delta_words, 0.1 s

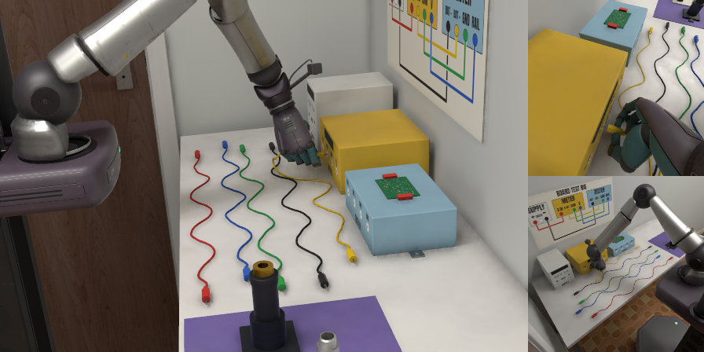R 76 577 1488, 38 83 41, 9 40 -91, 1, tips 17 35 106, 19 58 108, 6 45 63, -10 43 57, -22 42 51. Base. Camera 608, -3 38 93, 100 7 0

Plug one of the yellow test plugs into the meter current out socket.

R right 15 up 2 away 5 tipaway 0 close 1t505529479i506473478m500500500r500500499l501500500 B500500500
